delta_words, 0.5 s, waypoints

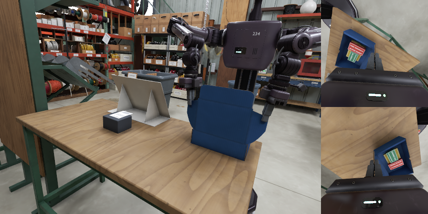R 161 221 834, 8 99 -10, 85 -2 53, 2. L 429 222 661, -13 99 4, -13 2 -99, 2. Base. Camera 427, 2 29 96, 100 -6 0

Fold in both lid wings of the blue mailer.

R right 33 away 6 tipaway 1 cw 39 tipleft 1 close 2 L left 8 away 33 ccw 39 tipright 1 close 2 B500500500
